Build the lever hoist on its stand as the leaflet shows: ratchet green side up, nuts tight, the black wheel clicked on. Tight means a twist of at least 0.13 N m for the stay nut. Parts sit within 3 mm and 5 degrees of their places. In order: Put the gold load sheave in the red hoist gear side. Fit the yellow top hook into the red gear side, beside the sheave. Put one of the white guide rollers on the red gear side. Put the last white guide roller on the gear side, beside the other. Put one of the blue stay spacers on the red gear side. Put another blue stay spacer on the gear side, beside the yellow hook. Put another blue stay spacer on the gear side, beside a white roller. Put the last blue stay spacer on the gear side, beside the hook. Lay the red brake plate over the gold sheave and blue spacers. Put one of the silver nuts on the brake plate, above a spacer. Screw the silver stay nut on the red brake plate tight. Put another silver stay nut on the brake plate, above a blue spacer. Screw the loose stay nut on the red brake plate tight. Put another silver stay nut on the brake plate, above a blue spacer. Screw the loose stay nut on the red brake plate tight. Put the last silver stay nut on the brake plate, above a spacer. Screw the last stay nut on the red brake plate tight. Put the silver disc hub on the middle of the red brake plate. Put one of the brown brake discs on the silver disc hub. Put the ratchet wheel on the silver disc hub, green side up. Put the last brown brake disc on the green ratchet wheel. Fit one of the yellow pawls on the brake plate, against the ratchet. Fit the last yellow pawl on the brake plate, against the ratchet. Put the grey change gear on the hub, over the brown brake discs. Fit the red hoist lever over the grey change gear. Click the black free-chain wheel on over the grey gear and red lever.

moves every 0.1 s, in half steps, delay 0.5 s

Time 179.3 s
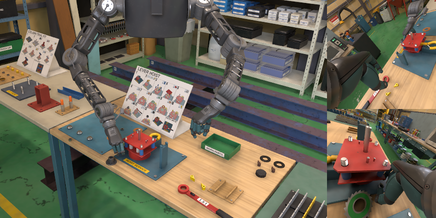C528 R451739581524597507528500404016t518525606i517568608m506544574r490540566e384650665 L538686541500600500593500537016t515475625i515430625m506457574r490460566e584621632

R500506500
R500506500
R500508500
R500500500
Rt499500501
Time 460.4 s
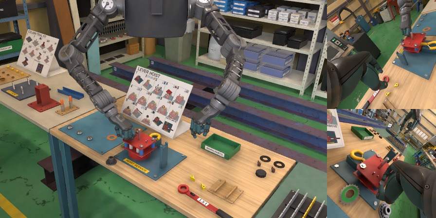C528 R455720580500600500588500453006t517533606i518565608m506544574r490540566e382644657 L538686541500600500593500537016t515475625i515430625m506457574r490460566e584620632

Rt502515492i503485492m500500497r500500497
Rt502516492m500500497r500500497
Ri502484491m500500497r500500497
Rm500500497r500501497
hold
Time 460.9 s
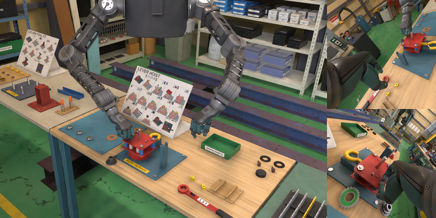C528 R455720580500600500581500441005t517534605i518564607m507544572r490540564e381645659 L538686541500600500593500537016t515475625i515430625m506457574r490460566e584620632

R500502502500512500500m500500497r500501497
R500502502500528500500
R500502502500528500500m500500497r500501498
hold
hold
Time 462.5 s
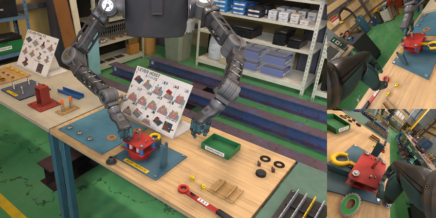C528 R455720580500600500560500420005t518535606i518564608m507545563r490543555e383649665 L538686541500600500593500537016t515475625i515430625m506457574r490460566e584620632

R500500502500530500500
R500500500500532500500
R500500500500534498500
R500500500500534498500
R500500500500532500500
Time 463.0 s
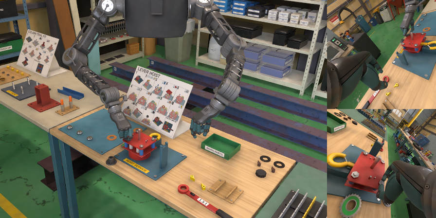C528 R455720580500600500556500417005t518535606i518564608m507545563r490543555e384650666 L538686541500600500593500537016t515475625i515430625m506457574r490460566e584620632

R500500500500532502500
R500500500500532500500
R500500500500532500500
R500500500500532500500
R500500500500532500500
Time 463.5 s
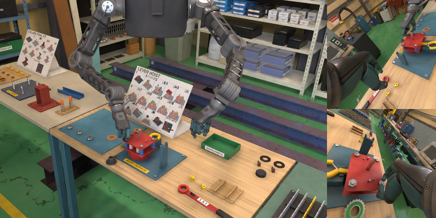C528 R455720580501600500531500405005t518535606i518564608m507545563r490543555e389656672 L538686541500600500593500537016t515475625i515430625m506457574r490460566e584620632

R500500500500532500500
R500500500500532500500
R500500500500534500500
R498500500500534500500
R498500500500532502500
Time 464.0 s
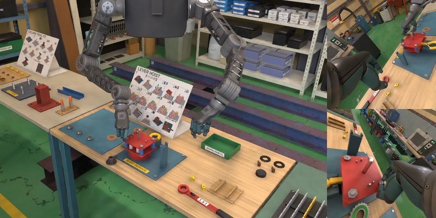C528 R455720581501600500503500400005t518535606i518564608m507545563r490543555e397661676 L538686541500600500593500537016t515475625i515430625m506457574r490460566e584620632

R500500498500532502500
R500500498500532500500
R500500498500532500500e532504495
R500500498500532500500e521500488
R500500498500530500500e512498479
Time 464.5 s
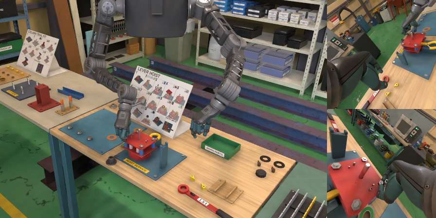C528 R455720581501600500475500403005t518535606i518564608m507545563r490543555e407665679 L539686541500600500593500537016t515475625i515430625m506457574r490460566e584620632

R500500498498522500500
hold
Rt499515491
hold
hold
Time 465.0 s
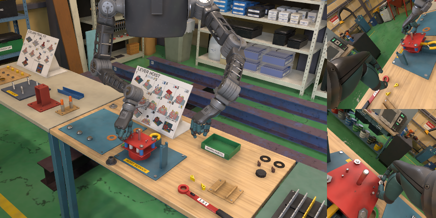C528 R455720581500600500449500414004t519535606i518563608m507545563r490543555e415667678 L539686541500600500593500537016t515475625i515430625m506457574r490460566e583620632

R498500498500494500500t500509495i502490495
R498500498500490500500t500502499i500498499
R498500498500488500500t501498500i500502500
R500500498500482500500t500496500i499504500
R500500498500454500500e443486497
R500500498500422500500t500497501i500502500m500500501r500499501
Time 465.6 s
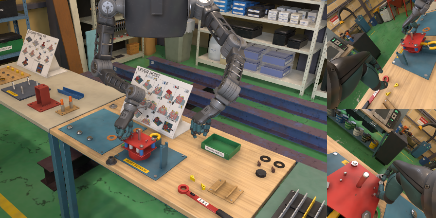C528 R455720581500600499443500418004t518535606i518563608m507545563r490543555e416667677 L538686541500600500593500537016t515475625i515430625m506457574r490460566e584620632

R496500498500396502500t499498500m500499505r500498505
R500502500500384500500t499498500m500500506r500497506
R500500500500386498500t499498500m500500506r500498506
R500498498500394498500m500500506r500499505
R500498498500404498500m500499505r500500504
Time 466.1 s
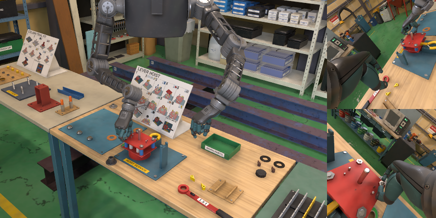C528 R455720581500600500464500407010t518531606i517566608m507545563r490543555e411666677 L539686541500600500593500537016t515475625i515430625m506457574r490460566e583620632

R500500496500414498500
R500500496500420498500
R500500498502420500500r500500501
R502500498502418500500
R504498498502418498500t500502500i500498500
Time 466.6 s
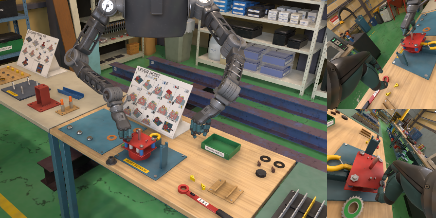C528 R455720580499600500554500416012t517528606i518567608m507544572r490540564e385652668 L538686541500600500593500537016t515475625i515430625m506457574r490460566e583620632

R504498500500436498500t500505500i500499500
R502498500500464498500
R500500500500486500500i500501500
hold
Rt500501500
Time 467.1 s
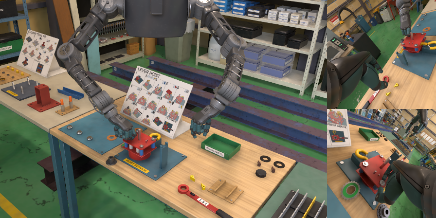C528 R455720579499600500596501470012t517528606i517567608m507543574r490540566e382641652 L538686541500600500593500537016t515475625i515430625m506457574r490460566e583620632

Rt500497500i500499500
Rt501502498i501494498m500500499r500500499
Rt501509495i502488495m500500497r500500497
R500500500500506500500t502516492i503484492
R498502500500520500500m500500497r500500497e485494507
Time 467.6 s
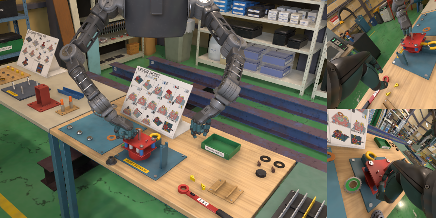C528 R456720579500600500600500494007t517533606i517566608m507543574r490540566e386640648 L538686541500600500593500537016t515475625i515430625m506457574r490460566e583620632

R498502502500528500500i503485492m500500497r500500497
R498502504500520500500t500514493m500500497
R500502504m500500497r500500497
Rm500500497
Ri501484491m500500497r500501497
R500504504500502500500
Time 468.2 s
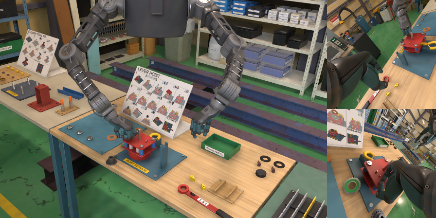C528 R456720579500600500599500485003t519535605i518563608m507544570r490540562e385640648 L538686541500600500593500537016t515475625i515430625m506457574r490460566e583620632

R500504502500514500500m500501498r500501498
R498502500500528500500
R498502500500526500500
R498502500500514500500m500501499r500501499
hold
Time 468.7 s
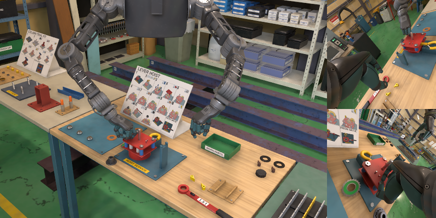C528 R456720579500600500598500479003t518535606i518563608m507544565r490541558e383640649 L538686541500600500593500537016t515475625i515430625m506457574r490460566e583620632

hold
R498502500500516500500
R498502500500530500500
R498502500500526500500
R498502500500512500500
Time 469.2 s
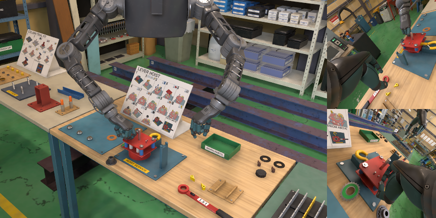C528 R456720580500600500594500465004t518535606i518563608m507545563r490542556e381639651 L538686541500600500593500537016t515475625i515430625m506457574r490460566e583620632

hold
hold
R498502500500502500500
R498502500500514500500
R498502500500526500500
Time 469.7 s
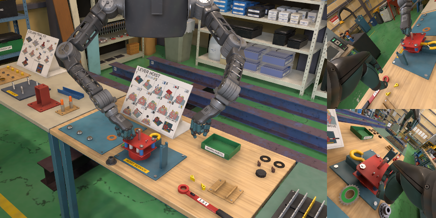C528 R456720580500600500587500452004t518535606i518562608m507545563r490542556e380640653 L538686541500600500593500537016t515475625i515430625m506457574r490460566e583620632

R498502502500532500500
R498502502500534500500
R498502502500534500500
R498502502500534500500
R498502502500534500500
R498502502500536500500
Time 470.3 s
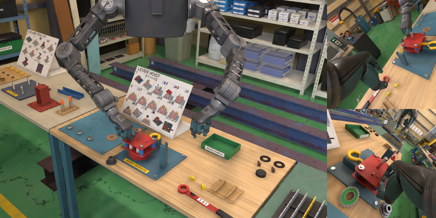C528 R455720580500600500583500444004t518535606i518563608m507545563r490542556e379640655 L538686541500600500593500537016t515475625i515430625m506457574r490460566e583620632

R498502502500536500500
R498502502500534500500
R496502500500534500500
R496502500500534500500
R496502502500534500500e520520518
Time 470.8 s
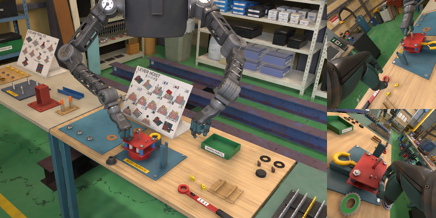C528 R455720580500600500563500422004t518535606i518563608m507545563r490542556e380645661 L538686541500600500593500537016t515475625i515430625m506457574r490460566e583620632

R496502502500534500500
R496500500500534502500
R496500502500534502500
R496500500500534500500
R496500502500534500500
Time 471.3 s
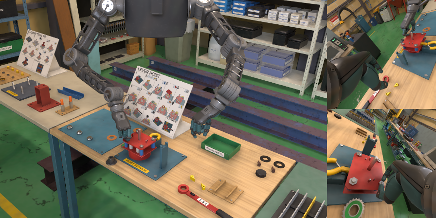C528 R455720580501600500537500407004t518535606i518562608m507545563r490542556e385652667 L539686541500600500593500537016t515475625i515430625m506457574r490460566e583620632

R496500500500534500500
R496500500500534502500
R496500500500534500500t500512493i502486491r500501500
R496500500500534500500t501513493i503485491
R496500500500534500500t500514492i503485490
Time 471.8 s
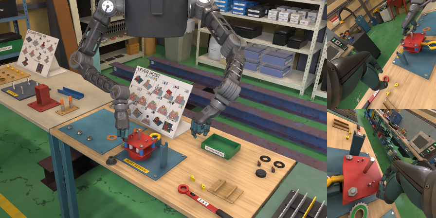C528 R455720580500600500508500400004t518535606i518563608m507545563r490542556e391657671 L539686541500600500593500537016t515475625i515430625m506457574r490460566e583620632

R496500502500534502500t500514492e534512499
R498500502500534502500t500516492i503483490
R498500502500534500500
R498500502500534500500
R498502502500532500500
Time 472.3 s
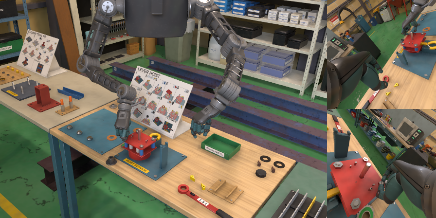C528 R455720581501600500479500402004t519535606i518562608m507545563r490543556e400661674 L539686541500600500593500537016t515475625i515430625m506457574r490460566e583620632

R496502500500522500500
hold
hold
R498500500500500500500
hold
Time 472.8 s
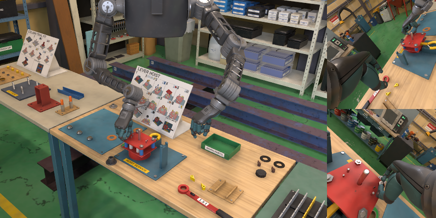C528 R456720581501600499451500413004t519535606i518562608m507545563r490543556e409664674 L539686541500600500593500537016t515475625i515430625m506457574r490460566e583620632

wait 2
R498500500500494502500t500514492i503486491
R496502500500490502500t500506497i501494497
R496502500500486502500t500499500i500501500
R496502500500482500500t500497500i500503500
R498502500500454500500t499495500i499505500
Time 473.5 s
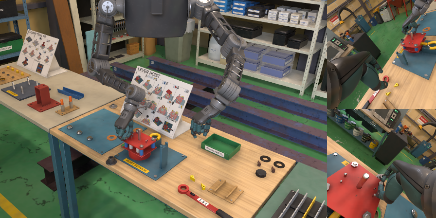C528 R456720581501600499442500418004t519534607i518562608m507545563r490543556e413665674 L539686541500600500593500537016t515475625i515430625m506457574r490460566e583620632

R500500498500420500500
R498500498500394500500m500499503r500499503e388454485
R500498498500384500500t499498500m500498507r500498506
R500498498500388500500m500498507r500497507
R504498498500394498500m500500506r500499505
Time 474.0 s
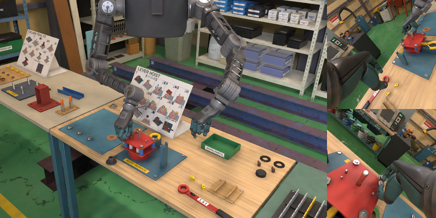C528 R455720581500600499452500412007t519532606i518564608m507545563r490543556e410665674 L538686541500600500593500536016t515475625i515430625m506457574r490460566e583620632

R502500496500404498500m500500504r500499503
R500498496500414498500r500500502
R500498496500422498500m500500502r500500502
R502498498502426498500
R502498496502426498500
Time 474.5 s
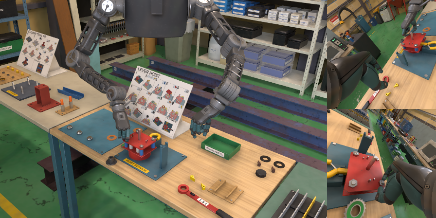C528 R455720581499600500538501407012t518528606i517567608m507543570r490541562e387654669 L538686541500600500593500537016t515475625i515430625m506457574r490460566e584620632

R504498498500424498500i500499499
R504498498500432498500t500505500i501494500e530494461
R504498498500454498500i501495500
R500498498500478500500i501495500
Ri500500499
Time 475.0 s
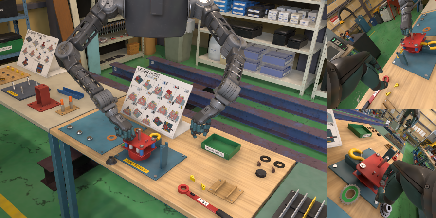C528 R455720580499600500589501454013t518528607i517567608m507543574r490541566e379639653 L538686541500600500593500537016t515475625i515430625m506457574r490460566e584620632

Rt500501500
R498502500500500500500t500502500
R500500500t500503500
Rt500503500
R500500500500502500500t500498499
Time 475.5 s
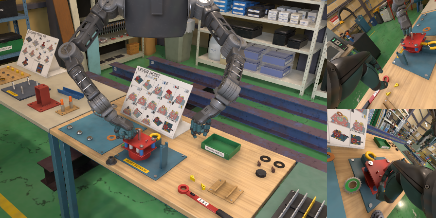C528 R456720579500600500600500493005t518533607i518562608m507543574r490541566e385638646 L539686541500600500593500537016t515475625i515430625m506457574r490460566e584620632

R500500500500516500500t501504497i501494498m500500499r500500499
R500500502500530500500t501511493i502488494m500500497r500500497
R498500502500524500500t502515492i503486492
Ri503485492m500500497r500500497
R500500500500502500500t502515492m500500497r500500497
R500502502t501515491m500500497
Ri502484491m500500497r500501497
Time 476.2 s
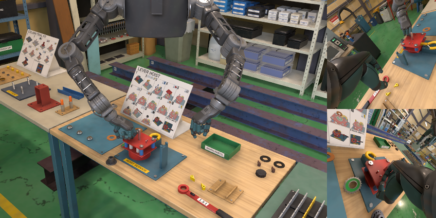C528 R456720579500600500599500490004t518534606i518563607m507543574r490541566e384638646 L538686541500600500593500537016t515475625i515430625m506457574r490460566e584620632

R498502502500508500500m500500497
R498502504500524500500
R500502504500528500500t503516490m500500497r500501497
R500502504500518500500
hold
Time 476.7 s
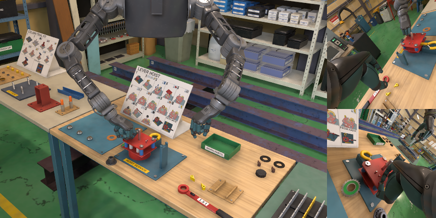C528 R456720579500600500598500479003t518535606i519563608m507544569r490541561e382638648 L538686541500600500593500537016t515475625i515430625m506457574r490460566e584620632

Rt506516490m500501499r500501499
hold
R500502504500502500500
R500504504502516500500
R500504504502530500500t506516490i494485490
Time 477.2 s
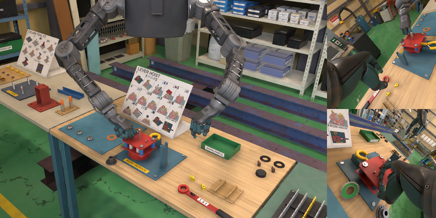C528 R455720579500600499594500465002t516535606i527561607m507544564r490542556e380637650 L538686541500600500593500537016t515475625i515430625m506457574r490460566e584620632

R500502504500524500500
hold
R498502500500502500500t506516490i500485491
hold
hold
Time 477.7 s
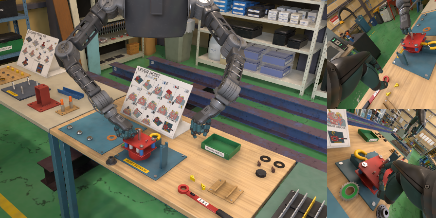C528 R455720579500600500592500461002t517535606i527561607m507545563r490543556e380637650 L538686541500600500593500537016t515475625i515430625m506457574r490460566e584620632

R501504506500508500500i494484490
R501504508500520500500
R501504506500530500500
R498504504500534500500t505517490i498484491
R498504502500534500500
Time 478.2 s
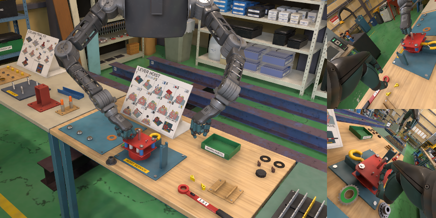C528 R455720579500600500587500451003t519535606i527561607m507545563r490543556e379637652 L538686541500600500593500537016t515475625i515430625m506457574r490460566e584620632

R496504502500534502500i499485492
R496504502500534502500e506518522
R496504502500534500500i503487493
R498504502500536500500
R498504502500536500500
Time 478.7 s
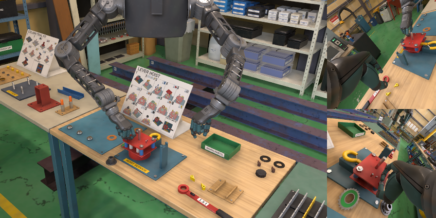C528 R455720580501600500577499437004t519535606i521562608m507545563r490543556e378639655 L538686541500600500593500537016t515475625i515430625m506457574r490460566e584620632

R498504502502536500500
R498504502502534500500
R498504502500534500500
R498502502500534502500t502516490i502486492
R498502502500536502500
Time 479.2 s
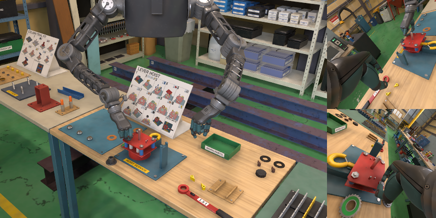C528 R455720580500600500556499417004t522535606i518562608m507545563r490543556e380644660 L538686541500600500593500537016t515475625i515430625m506457574r490460566e583620632

R498502502500536500500
R498502502500536500500
R498502502500534500500e527520507
R498502502500534500500
R498502502500534500500
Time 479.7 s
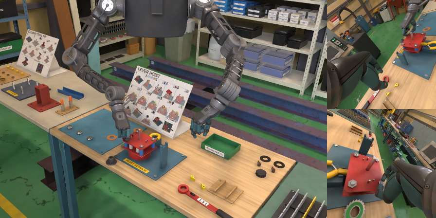C528 R455720580500600500529500404003t522535606i519562608m507545563r490543556e384651666 L538686541500600500593500537016t515475625i515430625m506457574r490460566e583620632

R498502502500532500500
R500500500500490500500
hold
R498500500500484500500
Rt500516490i502485492
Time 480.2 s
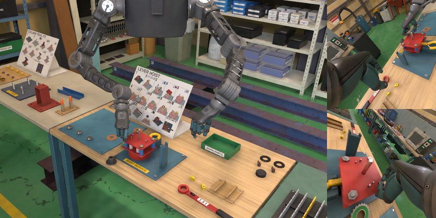C528 R455720580500600499500499400004t521535606i519562608m507545563r490543556e391656669 L538686541500600500593500537016t515475625i515430625m506457574r490460566e583620632

hold
R500500502500508500500
R500502502500524500500
R500502502500530502500
R500502502500520502500
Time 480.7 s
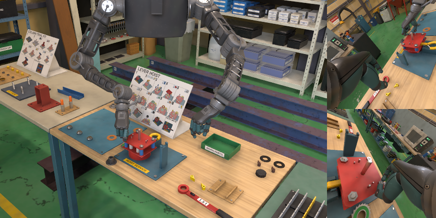C528 R455720581500600500499500400003t522535606i519562608m507545563r490543556e391656670 L538686541500600500593500536016t515475625i515430625m506457574r490460566e583620632

hold
hold
hold
R498502502502512500500
R498502502502524500500
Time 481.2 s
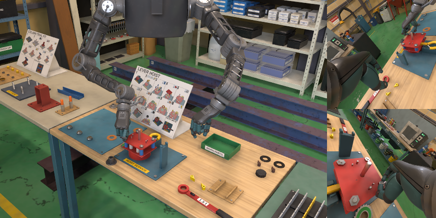C528 R455720581500600499487499401004t520535607i518563608m507545563r490543556e395659671 L539686541500600500593500537016t515475625i515430625m506457574r490460566e583620632

R498502502500520500500
hold
hold
R498502502500514500500e510502497
R498502502500524500500
R498502502500520500500
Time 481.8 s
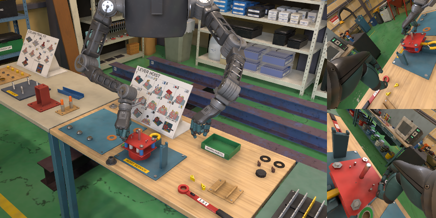C528 R455720581500600500477500403004t519535607i518563608m507545563r490543556e398660671 L539686541500600500593500537016t515475625i515430625m506457574r490460566e583620632

R496502502502510500500
hold
R496502502500502500500
hold
hold
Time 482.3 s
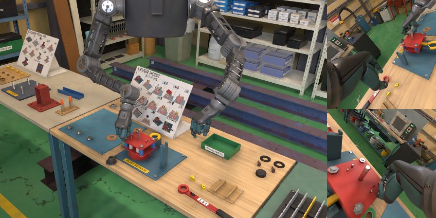C528 R456720581500600499467499406004t519535607i518563608m507545563r490543556e401661671 L539686541500600500593500537016t515475625i515430625m506457574r490460566e583620632

R498500502500500500500
hold
hold
hold
R498502502500492500500t502510494i501490495
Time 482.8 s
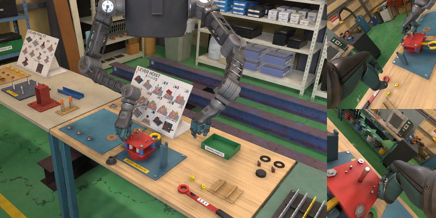C528 R456720581500600499464500407004t518535607i518563608m507545563r490543556e402661671 L539686541500600500593500537016t515475625i515430625m506457574r490460566e583620632

R496502502500484500500t500502499i500498499
Rt500498500i500502500
Rt500496500i500504500
R502500500500498500500t500495501i500504500
hold
Rt499497500m500499505r500498504
R500488500m500500506r500497506
R500468500t499498499i499500500m500500506r500498507
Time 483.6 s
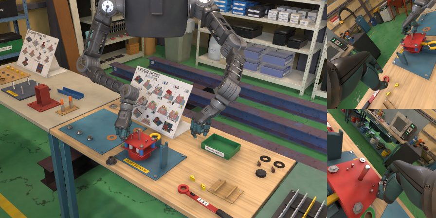C528 R455720581500600500470500404004t519535606i518563608m507545563r490543556e400660671 L538686541500600500593500537016t515475625i515430625m506457574r490460566e583620632

R498456500m500500506r500499506
R500460500
R500474500m500500503r500500502
Rr500500501
R500496500
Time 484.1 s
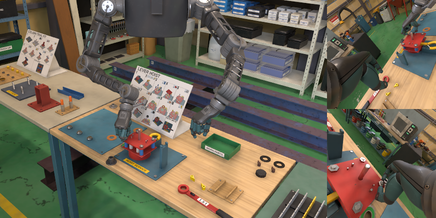C528 R455719581500600500471500404012t518529607i518567608m507544567r490541559e399660671 L538686541500600500593500537016t515475625i515430625m506457574r490460566e583620632

hold
hold
hold
hold
hold
